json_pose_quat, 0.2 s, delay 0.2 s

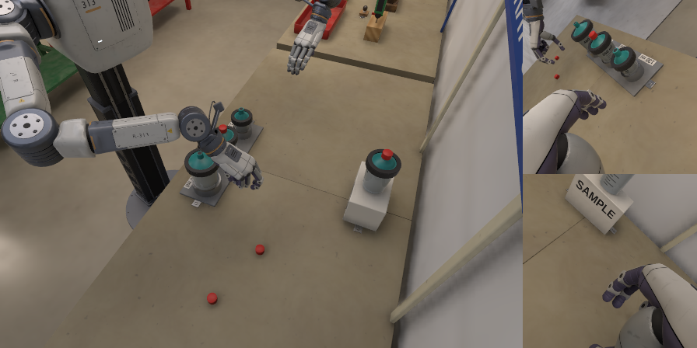R 644 -38 1028, -1 0 -100, 92 39 -1, 52, tips 15 13 124, 24 80 125, 7 80 125, -10 40 66, -21 39 59. L 481 450 1093, 0 0 -100, -4 100 0, 96, tips 15 20 118, 21 -114 120, 4 -115 121, -12 -115 117, -28 -112 97. Base. Camera 1038 -412 1731, -41 47 -78, 76 65 -1
{"right": {"position": [0.644, -0.038, 1.028], "rotation": [0.002, -0.551, -0.834, 0.002], "gripper": 0.052, "thumb": [0.015, 0.013, 0.124], "index": [0.024, 0.080, 0.125], "middle": [0.007, 0.080, 0.125], "ring": [-0.010, 0.040, 0.066], "little": [-0.021, 0.039, 0.059]}, "left": {"position": [0.481, 0.450, 1.093], "rotation": [0.002, -0.021, 1.000, -0.002], "gripper": 0.096, "thumb": [0.015, 0.020, 0.118], "index": [0.021, -0.114, 0.120], "middle": [0.004, -0.115, 0.121], "ring": [-0.012, -0.115, 0.117], "little": [-0.028, -0.112, 0.097]}, "base": [0.000, 0.000, 0.000]}

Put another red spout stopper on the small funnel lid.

{"right": {"position": [0.733, -0.094, 0.991], "rotation": [0.002, -0.669, -0.743, 0.002], "thumb": [0.015, 0.014, 0.124], "ring": [-0.010, 0.040, 0.065]}, "left": {"rotation": [0.002, -0.020, 1.000, -0.001], "index": [0.020, -0.114, 0.119], "little": [-0.028, -0.111, 0.097]}}
